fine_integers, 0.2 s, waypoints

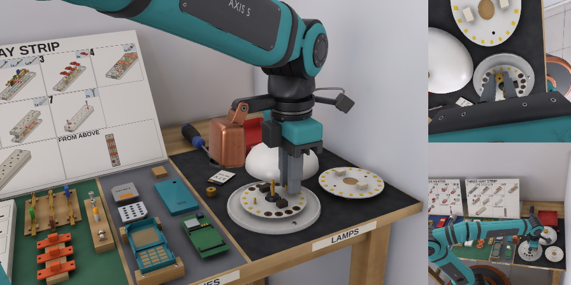R 513 -7 37, 0 1 -100, -57 -82 0, 17. Camera -17 -269 369, 72 57 -39, 60 -80 -7
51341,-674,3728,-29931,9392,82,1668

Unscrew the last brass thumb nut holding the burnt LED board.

51363,-737,3726,-31166,3681,109,0
